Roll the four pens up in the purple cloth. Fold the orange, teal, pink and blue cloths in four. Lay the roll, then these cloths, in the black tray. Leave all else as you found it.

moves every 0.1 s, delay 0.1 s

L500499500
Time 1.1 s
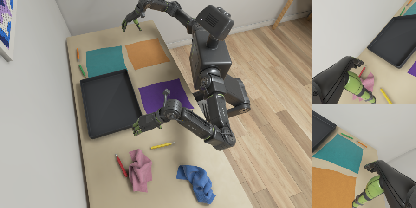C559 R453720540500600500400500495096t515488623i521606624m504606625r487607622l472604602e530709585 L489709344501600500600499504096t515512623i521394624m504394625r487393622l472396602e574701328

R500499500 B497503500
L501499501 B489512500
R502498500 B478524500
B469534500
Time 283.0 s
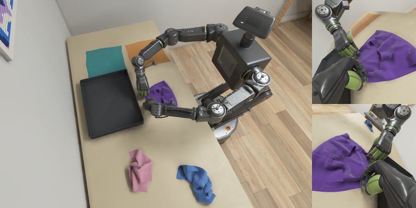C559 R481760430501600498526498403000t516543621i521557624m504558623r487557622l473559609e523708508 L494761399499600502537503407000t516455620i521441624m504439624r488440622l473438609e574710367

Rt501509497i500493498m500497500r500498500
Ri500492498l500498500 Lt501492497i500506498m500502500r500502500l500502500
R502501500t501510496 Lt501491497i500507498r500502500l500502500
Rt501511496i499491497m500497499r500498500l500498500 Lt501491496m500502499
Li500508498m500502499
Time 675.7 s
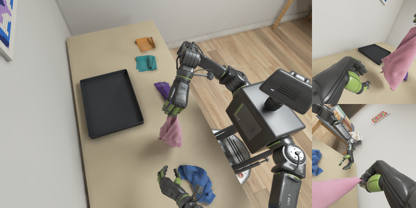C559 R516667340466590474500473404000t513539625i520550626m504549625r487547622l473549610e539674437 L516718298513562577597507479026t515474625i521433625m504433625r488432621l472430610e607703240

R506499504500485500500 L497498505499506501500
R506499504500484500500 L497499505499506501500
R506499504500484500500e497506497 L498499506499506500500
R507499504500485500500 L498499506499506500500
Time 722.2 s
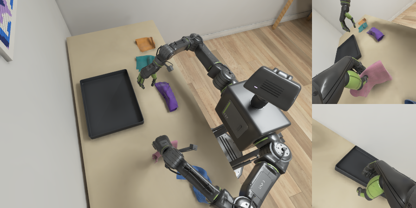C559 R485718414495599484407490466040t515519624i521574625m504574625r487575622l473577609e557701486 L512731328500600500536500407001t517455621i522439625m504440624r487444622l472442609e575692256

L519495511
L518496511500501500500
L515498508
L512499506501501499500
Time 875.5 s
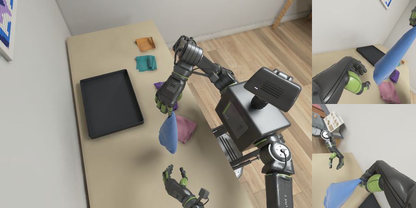C559 R511655336492599489446486417000t513539625i521550625m504546624r488547622l472549609e531656424 L522709296516554583598500481028t515475624i521432625m504432625r487431622l472429609e610702235

R501500505501486502500 L498500502498503500500e493496502
R502500505501484502500 L498500501498504500500e493499502
R502500504500484502500 L499500501498504501500
R502500504500484502500 L499500501498504501500
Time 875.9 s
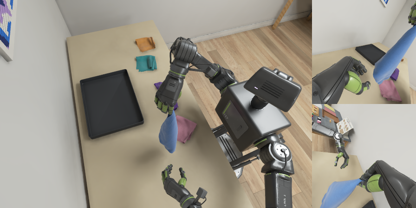C559 R512655337492599489462486408000t513539625i521550625m504546625r488547622l472549609e529658425 L521709297519555581597500478028t515475624i521432625m504432625r487431622l472429609e608701236

R502501505500484502500 L498500502498503500500
R502501505500484502500 L498500502498503500500
R502500505500484503500e497505499 L499500502498504501500
R503500504500484503500 L499500502498504501500
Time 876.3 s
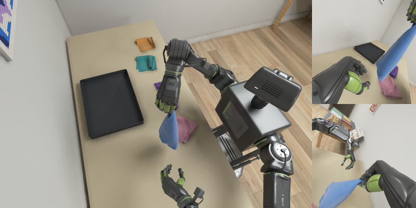C559 R512656338491599487486486402000t513539625i521550625m504546625r488547622l472549609e526662424 L520710297523558579596499473028t515475624i521432625m504432625r487431622l472429609e604701237

R502500504500484502500 L499500502498503501500
R502501504500484502500 L499500502498503501500
R502501505500484502500 L498500502499504500500
R503501505500484502500 L499500502499504500500
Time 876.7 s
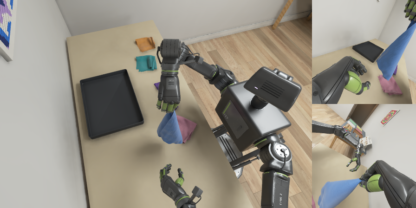C559 R513656339491598485511486402000t513539625i521550625m504546625r488547622l472549609e525665423 L520711297526560576595500468028t515475624i521432625m504432625r487431622l472429609e602701238

R502501504500485502500 L499500502498503501500
R503501504500485503500 L499500502498503501500
R503500505499484503500 L499500502498504501500
R502500505499484502500 L499500502498504501500
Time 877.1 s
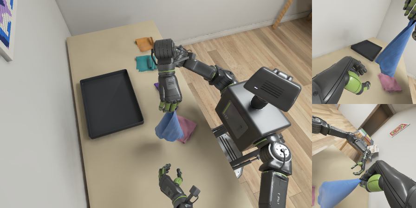C559 R514657340491598483534487407000t513540625i521550625m504546625r488547622l472549609e523667420 L519711297530562573593500462028t515475624i521432625m504432625r487431622l472429609e599701239

R502501505499484502500 L499500503498504501500
R503501504499484502500e500501493 L499500503499503501500
R503501505499484502500 L499500503499503501500
R503501505498484502500 L500500503498504501500
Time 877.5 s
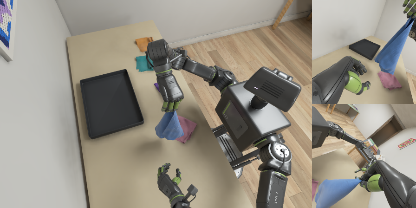C559 R514658342493597479558486420000t512540625i521550625m504547625r488547622l472549609e522668416 L518712298533564569590500457028t515475624i521432625m504432625r487431622l472429609e595701241

R503502504498484502500 L499499503498504502500
R503502505498485502500 L499500503498504502500
R503501505498485501500 L499501503499503501500
R503501505498484501500 L499500503499503501500
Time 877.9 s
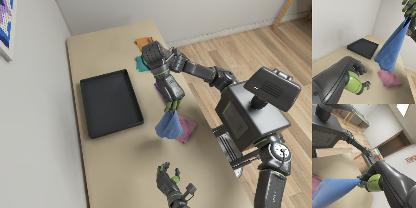C559 R515659343495597475574486434000t512540625i521550625m504547625r488547622l472549609e521670413 L518712298535566566588501452028t515475624i521432625m504432625r487431622l472429609e593701242

R503501505498484502500 L499500503498504502500
R503501505497484502500 L499500504498504502500e493496504
R503501505497484501500e503497495 L499500504499503502500
R504502504498484501500e506488501 L500499504499503502500
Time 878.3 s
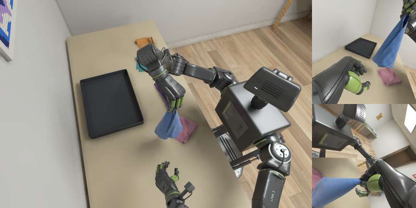C559 R516660345500596471588486455000t512540625i521549625m504547625r488547622l472549609e521670409 L517713299537568563585502447028t515475624i521432625m504432625r487431622l472429609e591700243

R505502504498485501500e510480506 L500500504498504502500
R504502504498488501500e511480506 L500500503
R502500504498491500500e510483504 L500500503499502501500
R501499503e507489502
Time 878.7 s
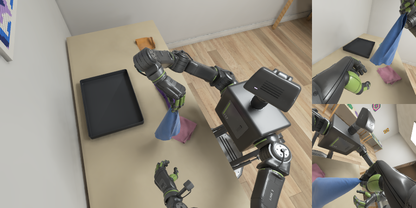C559 R518661346505595468596487475000t512540625i521549625m504547625r488547622l472549609e525664411 L517714300539570560582503443028t515475624i521432625m504432625r487431622l472429609e589700244

hold
hold
hold
hold
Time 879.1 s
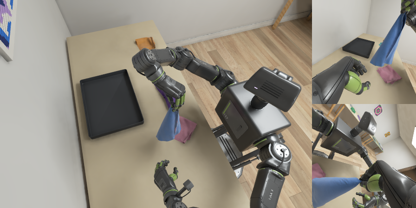C559 R518661346506594467597486479000t512540625i521549625m504547625r488547622l472549609e527661411 L516714300539571559582503442028t515475624i521432625m504432625r487431622l472429609e588700245

hold
hold
hold
hold
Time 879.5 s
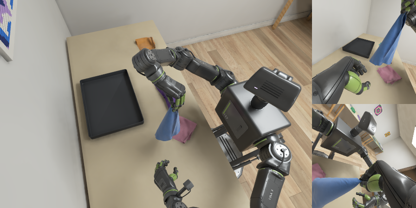C559 R518661346506594467597486479000t512540625i521549625m504547625r488547622l472549609e527661411 L516714300539571559582503442028t515475624i521432625m504432625r487431622l472429609e588700245

hold
hold
hold
hold
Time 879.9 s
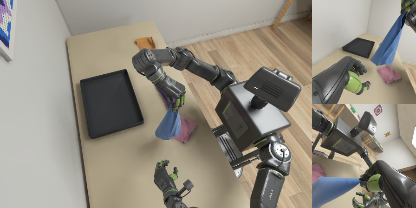C559 R518661346506594467597486479000t512540625i521549625m504547625r488547622l472549609e527661411 L516714300539571559582503442028t515475624i521432625m504432625r487431622l472429609e588700245

hold
hold
hold
hold
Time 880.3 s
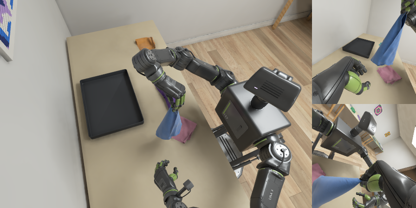C559 R518661346506594467597486479000t512540625i521549625m504547625r488547622l472549609e527661411 L516714300539571559582503442028t515475624i521432625m504432625r487431622l472429609e588700245

hold
hold
hold
hold
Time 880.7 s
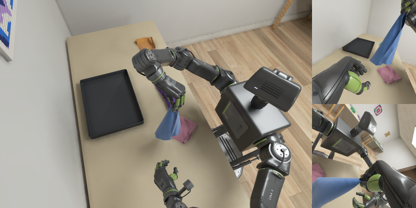C559 R518661346506594467597486479000t512540625i521549625m504547625r488547622l472549609e527661411 L516714300539571559582503442028t515475624i521432625m504432625r487431622l472429609e588700245

hold
hold
hold
hold
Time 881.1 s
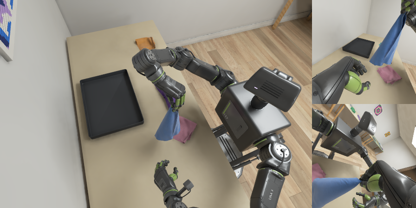C559 R518661346506594467597486479000t512540625i521549625m504547625r488547622l472549609e527661411 L516714300539571559582503442028t515475624i521432625m504432625r487431622l472429609e588700245

hold
hold
hold
hold
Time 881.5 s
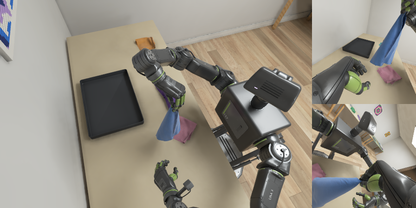C559 R518661346506594467597486479000t512540625i521549625m504547625r488547622l472549609e527661411 L516714300539571559582503442028t515475624i521432625m504432625r487431622l472429609e588700245

hold
hold
hold
hold
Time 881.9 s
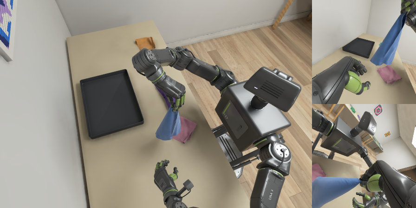C559 R518661346506594467597486479000t512540625i521549625m504547625r488547622l472549609e527661411 L516714300539571559582503442028t515475624i521432625m504432625r487431622l472429609e588700245

hold
hold
hold
hold
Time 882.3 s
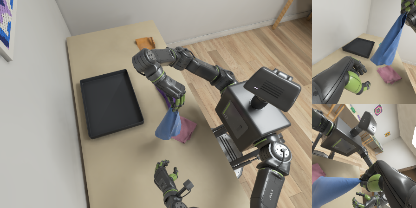C559 R518661346506594467597486479000t512540625i521549625m504547625r488547622l472549609e527661411 L516714300539571559582503442028t515475624i521432625m504432625r487431622l472429609e588700245

hold
L501497503502498499500t500501500i500499500m500499500l500499500
L501495505504495497500t500502500i500498500m500498500r500498500l500498500
L502493508506492495500
L503491511507491494500t500503500i500497500m500497500r500497500l500497500
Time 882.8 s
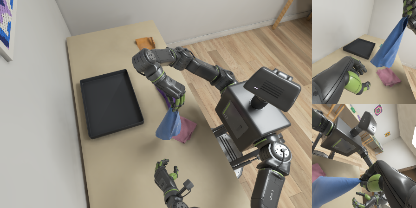C559 R518661346506594468597486479000t512540625i521549625m504547625r488547622l472549609e527661411 L516712302537566565586503448031t515476624i521430625m504430625r487430622l472428609e590700243

L503490513508490494500i500498500
L503490514509489495500t500503500i500498500m500497500r500498500l500497500
L504490515509489495500
L504490515509489496500t500502500i500498500m500498500r500498500l500498500
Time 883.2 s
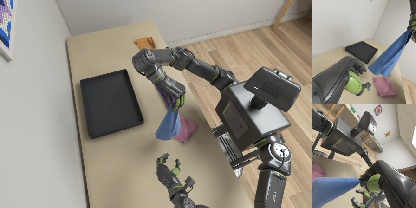C559 R518661346506594468597486479000t512540625i521549625m504547625r488547622l472549609e527661411 L518708309531554578593501463036t514479624i521428625m504427625r487427622l472425609e595701241

L504490516509489496500
L505490517509489497500t501502500i500498500m500498500r500498500l500498500
L505490518509489498500
L505490519510489499500t500502500i500498500r500498500l500498500
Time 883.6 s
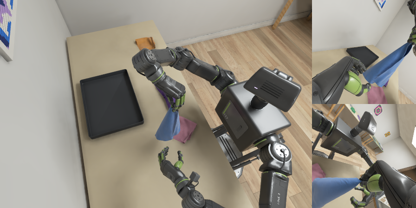C559 R518661346506594468597486479000t512540625i521549625m504547625r488547622l472549609e527661411 L519704315521543588597500477040t515480624i521426625m504425625r487425622l472423609e600702239

L506490519510489499500e513494496
L507491520509489499500t500502500i500498500m500499500r500498500e513491496
L507490521510489500500i500499500l500499500
L507490522510489500500t500502500i500499500m500498500l500499500
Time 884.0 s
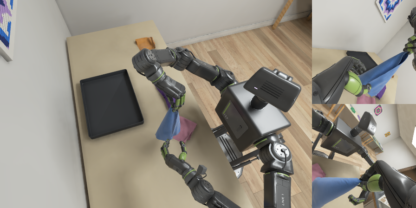C559 R518661346506594468597486479000t512540625i521549625m504547625r488547622l472549609e527661411 L521700323506529595600500493043t515482624i521424625m504424625r487423622l472422609e605700237

L507490523510489500500r500499500
L508489523510490501500
L507491520508492501500
L505494514506494501500
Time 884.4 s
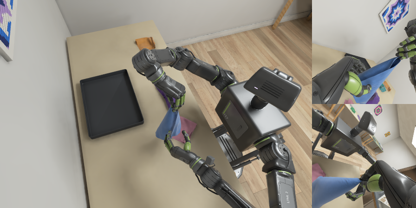C559 R518661346506594468597486479000t512540625i521549625m504547625r488547622l472549609e527661411 L523695333491514599600500509045t515483624i521423625m503423625r487422622l472421609e608690237

L503497507503496500500
hold
hold
hold
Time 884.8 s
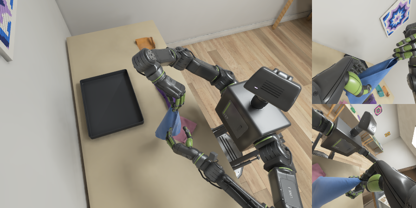C559 R518661346506594468597486479000t512540625i521549625m504547625r488547622l472549609e527661411 L524694335486510598599500514045t515483624i521423625m503423625r487422622l472421609e608679240

hold
hold
hold
hold
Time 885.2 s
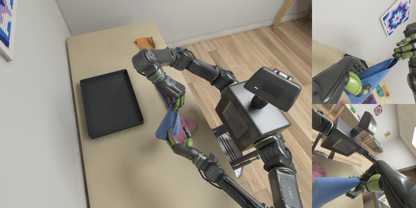C559 R518661346506594468597486479000t512540625i521549625m504547625r488547622l472549609e527661411 L524694335486511598599500514045t515483624i521423625m503423625r487422622l472421609e608679240

hold
hold
hold
hold
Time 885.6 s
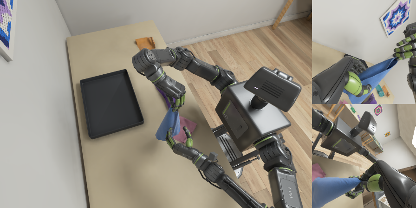C559 R518661346506594468597486479000t512540625i521549625m504547625r488547622l472549609e527661411 L524694335486511598599500514045t515483624i521423625m503423625r487422622l472421609e608679240

hold
L500498502500504500500m501501500
L499498502500507500500t500499500r500502500l500501500
L497500499500508500500t500494500i500503500m500502500
L496499499500509500500t500499500i500501500m500501500r500501500
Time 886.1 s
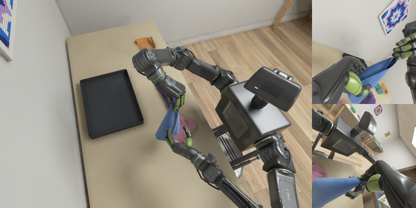C559 R518661346506594467597486479000t512540625i521549625m504547625r488547622l472549609e527661411 L524694336492511599600500508045t515483624i521423625m504423625r487423622l472421609e607687238

L496499499500510500500t500495500i500503500m500502500r500501500l500502500
L497498501500512500500t500501500i500501500l500501500
L497498502500513500500t500498500m500501500r500502500l500502500
L497498503500514500500t500501500i500501500m500501500
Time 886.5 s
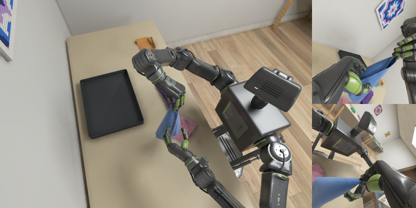C559 R518661346506594468597486479000t512540625i521549625m504547625r488547622l472549609e527661411 L522694335510511599600499490039t515480624i521426625m504425625r487424622l472423609e598709239

L497499503500514500500t500498500r500502500l500502500
L497499504501514500500t501493499i500504499m500502499
L497499504501514500500t500498500i500501500m500501500r500502500l500502500
L497499505500514501500t500493499i500504500m500503500e477513516
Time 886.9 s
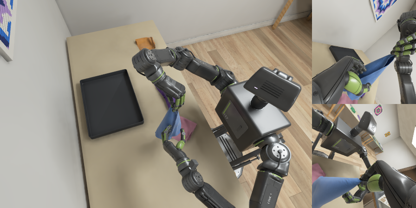C559 R518661346506594468597486479000t512540625i521549625m504547625r488547622l472549609e527661411 L522694336531510595595500469034t515476624i521428625m504427625r487426622l472425609e589716245

L497499505500514501500t500501500i500499500m500500501r500502500l500502500e475514519
L497499506500514500500t500494499i500503500m500502500e475514521
L497499506500512500500t500503501i500500501e478510520
L498499505500509500500e483503515
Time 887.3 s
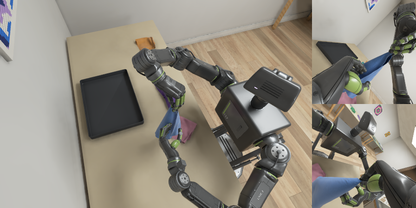C559 R518661346506594468597486479000t512540625i521549625m504547625r488547622l472549609e527661411 L521694337548510587588500452030t515474624i521429625m504428626r487428622l472426609e581720251

L500500503500506500500e490501509
Li500500499
hold
hold
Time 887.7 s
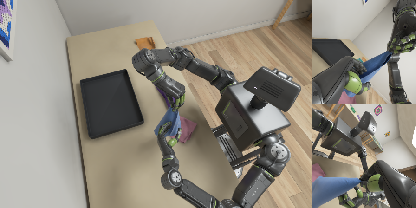C559 R518661346506594467597486479000t512540625i521549625m504547625r488547622l472549609e527661411 L520694338556510582583500444032t515476625i521430625m504429625r487429622l472427609e577721256

hold
hold
hold
hold
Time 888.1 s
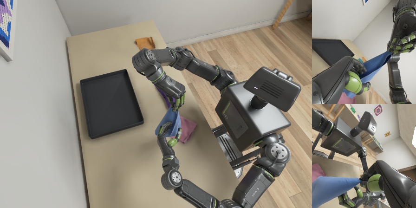C559 R518661346506594467597486479000t512540625i521549625m504547625r488547622l472549609e527661411 L520694338556510582583500444032t515476625i521430625m504429625r487429622l472427609e577721255

hold
hold
hold
L501499500
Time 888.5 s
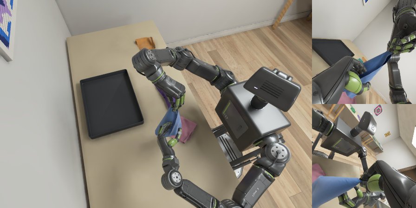C559 R518661346506594467597486479000t512540625i521549625m504547625r488547622l472549609e527661411 L520694338556510582583500444032t515476625i521430625m504429625r487429622l472427609e577721255

hold
hold
hold
hold
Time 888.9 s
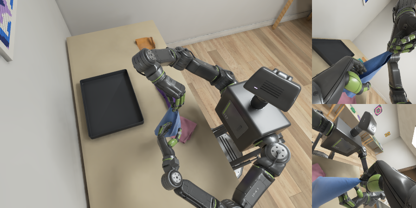C559 R518661346506594467597486479000t512540625i521549625m504547625r488547622l472549609e527661411 L520694338556510582583500444032t515476625i521430625m504429625r487429622l472427609e577721255

hold
hold
hold
hold
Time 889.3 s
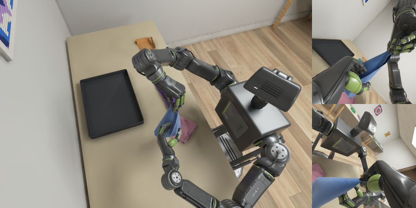C559 R518661346506594467597486479000t512540625i521549625m504547625r488547622l472549609e527661411 L520694338556510582583500444032t515476625i521430625m504429625r487429622l472427609e577721255

hold
L501499502499501500500m500501500r500501500l500501500
L502500504t500499500i500499500m499500500r500504500l500504500
L504502505499502501500i500501500m500501500r500501500l500501500
L504504505498503501500i500499500m500499500r500502500l500502500
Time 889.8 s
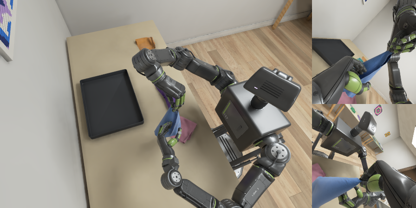C559 R518661346506594467597486479000t512540625i521549625m504547625r488547622l472549609e527661411 L521694339556511582582500443032t515476625i521430625m504430625r487430622l472428609e576721256

L503505505498504502500t500495499i500501500m500501500r500503500l500503500
L502507503498504502500t500499500i500501500r500499500l501500500
L501510501498504502500t500496499i500501500r500502500l500502500
L500512500498504502500t500502500i500501500m500501500r500498500l500498500
